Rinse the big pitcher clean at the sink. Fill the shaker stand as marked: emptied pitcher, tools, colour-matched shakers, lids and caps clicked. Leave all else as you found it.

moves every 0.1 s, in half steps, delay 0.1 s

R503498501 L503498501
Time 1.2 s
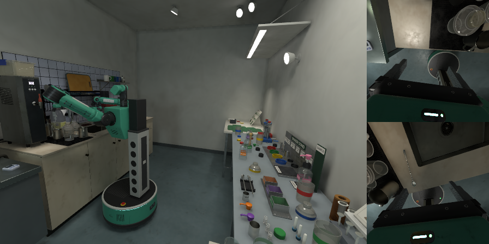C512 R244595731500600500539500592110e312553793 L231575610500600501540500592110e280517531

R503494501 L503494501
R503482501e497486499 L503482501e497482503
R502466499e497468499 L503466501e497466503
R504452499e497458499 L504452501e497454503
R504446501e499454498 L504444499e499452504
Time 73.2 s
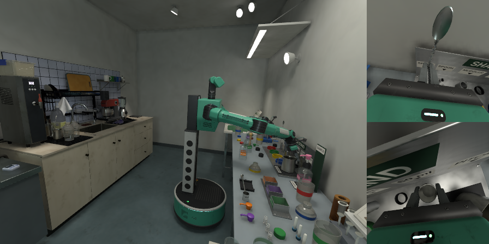C512 R733633556538591483459501409041e630559526 L760601656583550476472500404004e669594748

hold
R494514506 L512506498
R491530512 L522514496
R491538512 L518528496
R495530504 L506540498
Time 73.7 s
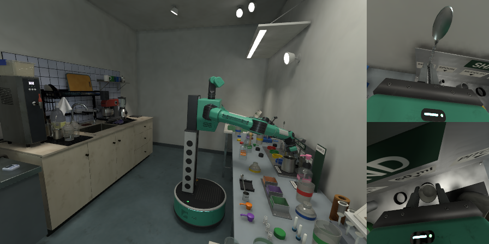C512 R733637557538591484459501409041e630561527 L763603656583550476472500404004e669594747

R496522501 L496550499
R495518498 L496554499e490520495
R493516498 L496556499e490518495
L496554499e490518495
L496542499
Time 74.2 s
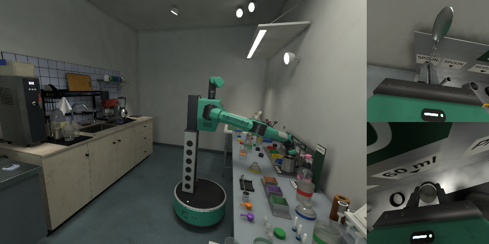C512 R733642558539591484459501409041e631564528 L764616656583550476473500404004e667599746

L496528499
L496512499
L496504499
hold
hold
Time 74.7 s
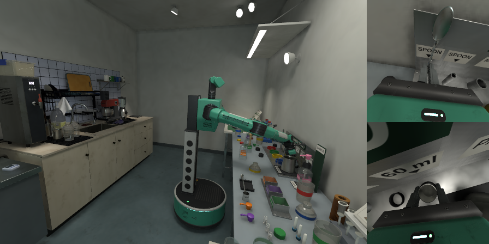C512 R733643558539591484459501409041e631564528 L764623656583550476473500404004e665602746

hold
R495498498498500501519 L497498499500500500526
hold
hold
hold
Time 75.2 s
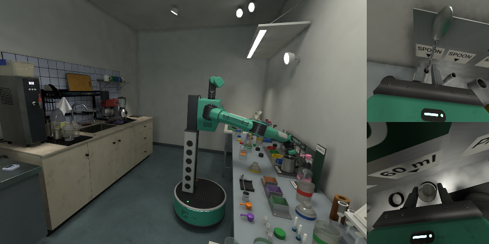C512 R733643558539591483459501409060e631564528 L764624656584550476473500404029e665602745

R496480499 L485494505
R492450503 L462490512
R471430508501506502500 L450486514
R440430517503512501500 L455486512
R415440523503516501500 L469490509
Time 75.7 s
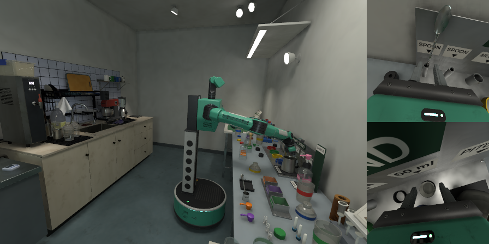C512 R730635558538591483458500409060e629559525 L758622657583550476472500404030e662603749

R400450524503518503500 L481494505
R392456520503522503495e460468459 L489496504
R388460509503522503500
R389466487501524504500
R392476461501524504500 L496500499
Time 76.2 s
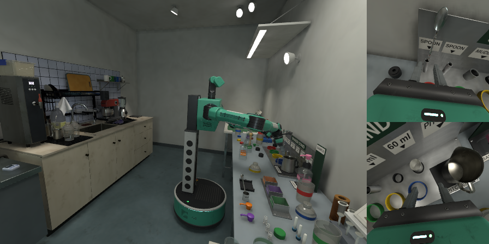C512 R705621563534592479443502418055e618551514 L753621659584550476473500404030e660602752

R399484439501524502500
R407494421500522500500
R413498414498520501500
R417500413499520503500
R417500413499522503500
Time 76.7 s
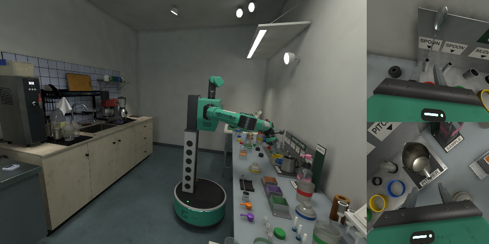C512 R680618547528592472428501431055e597549500 L753621659583550476473500404030e660603752

R417500413500522500500
R417500413500520500500
R419498412498520501500
R419498412498520501500
R417498413498520501500
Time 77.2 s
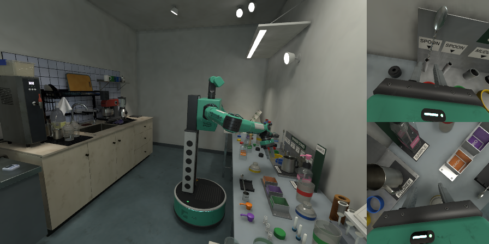C512 R660618523522592467416501445055e570549492 L753621659583550476473500404030e660603752

R418498415498520501500
R420498414498522501500
R420498414499522498500
R420498414499520498500
R418498415498520501500
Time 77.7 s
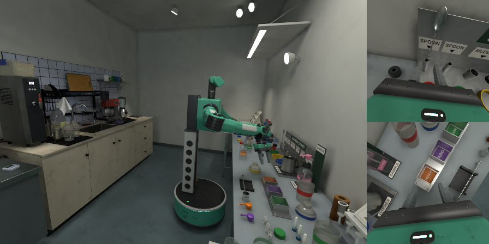C512 R639618500516592463408501462055e543548491 L753621659583550476473500404030e660603752

R418498415498520501500
R418498415498520501500e426502518
R418498415498520501500e429508522 Le503506497
R418498415498520501500
R421496416497520499500
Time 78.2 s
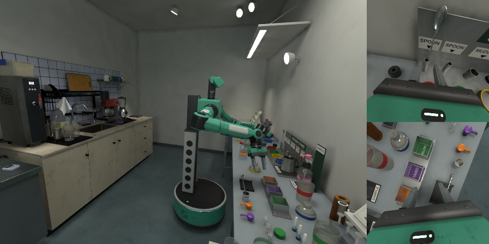C512 R618618477508591460402500479055e521548496 L753621658583550476473500404030e661603752

R419500417498520501500
R419502417498520501500
R425514423498520501500e469504515 Le501498497
R436534436499516498500
R456548456499510498500
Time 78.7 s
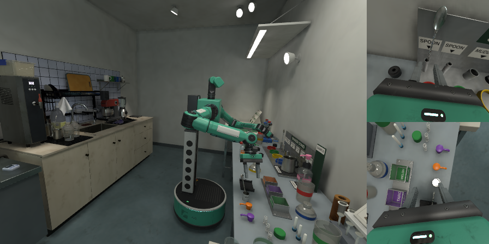C512 R597620454501591458400500497055e509548501 L753621658583550476473500404030e661603752

R478554480498506501500
R497544497
R499532504
R499518504
R499508503
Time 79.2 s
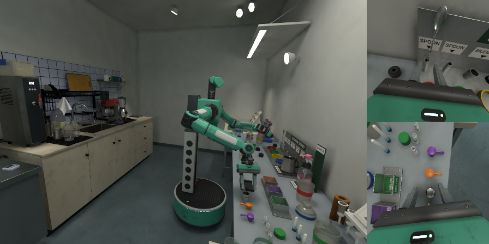C512 R592632448499591458400500503055e510548500 L753621658583550476473500404030e661603752

R499502503
hold
hold
hold
hold
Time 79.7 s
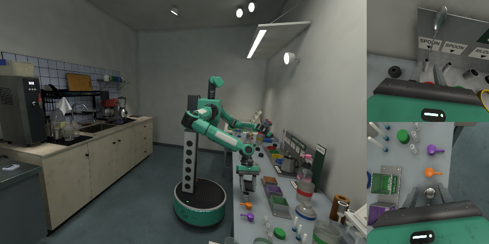C512 R592633448499591458400500503055e510548500 L753621658583550476473500404030e661603752

hold
R501496504 L499498504
hold
hold
R499496503
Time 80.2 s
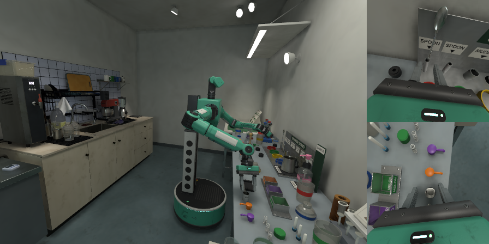C512 R592633449499591458400500502055e510548500 L753621659583550476473500404030e661603752

hold
R497500503
R495520515
R494542524
R496548518
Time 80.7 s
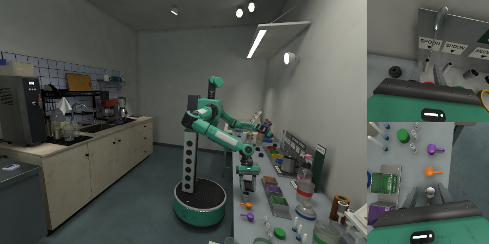C512 R592635450499591458400500503055e510548500 L753621659583550476473500404030e661603752

R496540508
R499526503
R499516503 L499498503
R499506503
hold
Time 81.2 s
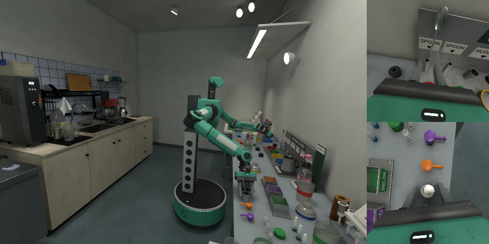C512 R591645452499591458400500503055e514547498 L753621659583550476473500404030e660603752

R499498503
R499498503500500500472
hold
hold
hold
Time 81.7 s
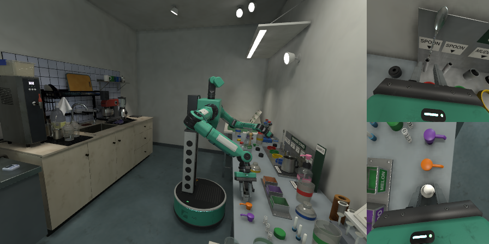C512 R591645452499591458400500503032e514547498 L753621659583550476473500404030e660603752

hold
R499496503500500500494
hold
hold
R498466501e483506511 L499454503503502508530
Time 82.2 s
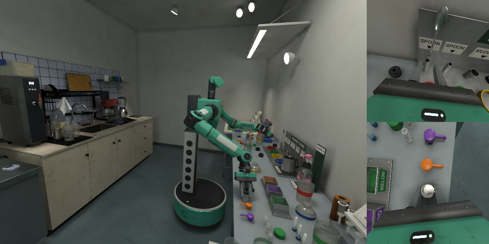C512 R591645452499591458400500503032e514547498 L753621659583550476473500404030e660603752

R501434504 L491410503505502515500
R510416516500496500500 L462402505506502523500e536440506
R522420532500492500500 L426428508508504529500e526450512
R547444558500486500500 L410456509510504528500e513466512
R565474579500482500500 L403478508510504526500e505480509
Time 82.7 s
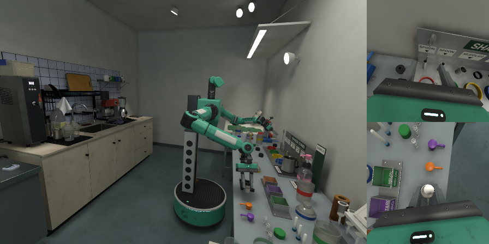C512 R594630455501591458400500499032e508548501 L745604659574563477470501405060e666592754

R575492588500480500500 L403492508509504524500
R578498591502478499500 L401498508507504525500
R574498592503478501500 L401500508507502525500
R574496592502478499500 L399502509509502524500
R574496592500478500500 L397502510509504524500
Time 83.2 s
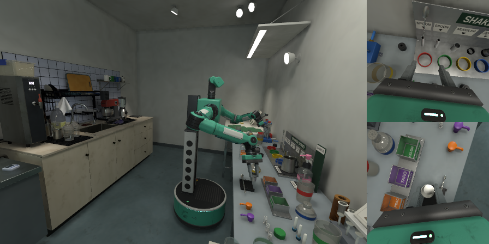C512 R612627477508591459402500481032e519548496 L720601661558579480467501406060e667589757

R575498590500478500500 L397504510507504525500e503498497
R576498592502478499500 L401504508507502525500e504498494
R573496590502480499500 L407502508508502523500e509488495
R574496592502480499500 L421500505507502519500e513476500
R576498592501478502500e605502490 L440502505505502513500e513470506
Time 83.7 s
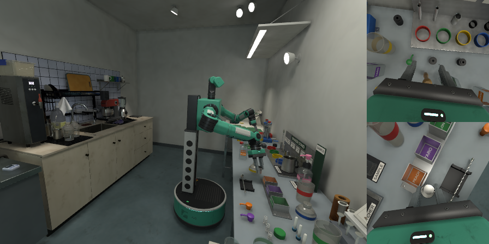C512 R631627500515591462407500463032e539549491 L694602662540591485463501407060e667588756

R576498592500478500500e609500496 L459502504502502510500e509472507
R574496592500478500500e607500501 L474500505501500508500e506480504
R572496593502478499500e605504508 L484498504e504490501
R571498591502478499500e608506516
R573498590502478499500e605504519 L496500501
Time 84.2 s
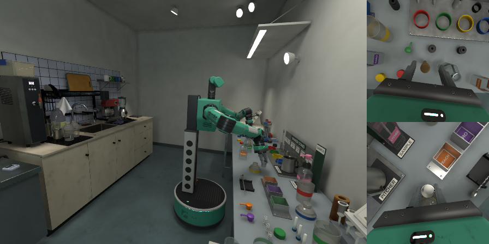C512 R651627524522592467416500445032e566550491 L685603663532594487463500407060e670582758

R574498592502478499500e608502527
R574496592502478499500
R573496590500478500500
R571498591500478500500 L498498501
R573498590502478499500
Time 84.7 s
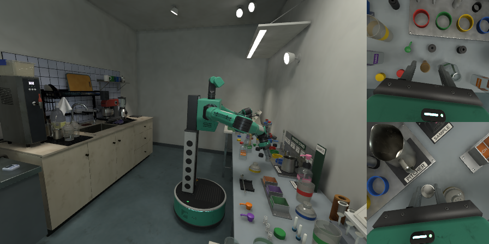C512 R671627548527592472429500430032e593551498 L684603663532594487463500407060e670583758

R573498590502480499500
R573498590502478499500
R571496591500478500500
R573496588500478500500e578498563
R579500584502478499500
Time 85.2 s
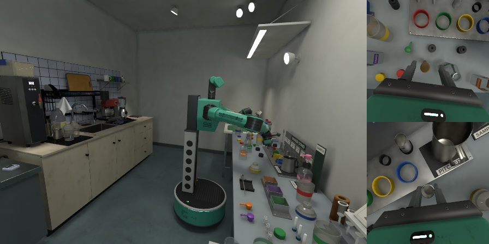C512 R690627572532593479444501417032e616553512 L684603663532594487463500407060e670583758

R588502572501476497500
R591506550501476497500
R592510526499478496500
R592514503499480496500
R587514487499482496500
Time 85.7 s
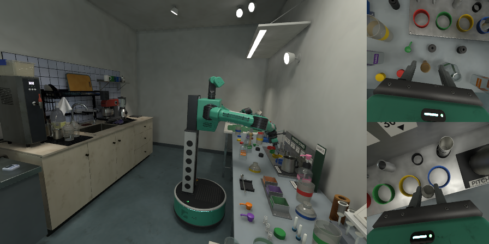C512 R713629588536592486462501408032e633554529 L684603663532594487463500407060e670582758

R585514477498482494500
R578514474498484494500
R564512477499488496500
R548508480499490496500
R531504486
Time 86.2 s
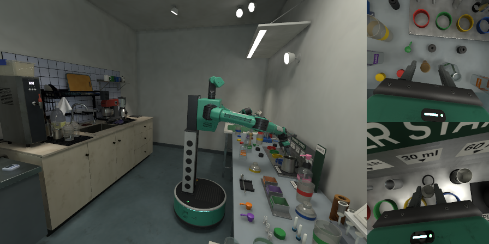C512 R735634585540591491476501403032e639558538 L684603663532594487463500407060e670582758

R518502491499496498500
R509500495
hold
hold
hold
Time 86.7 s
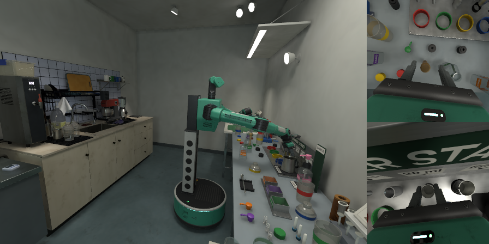C512 R740635583541591492479501402032e640560541 L684603663532594487462500407060e670582758

hold
R497498497
R496498495 L497498497
hold
hold
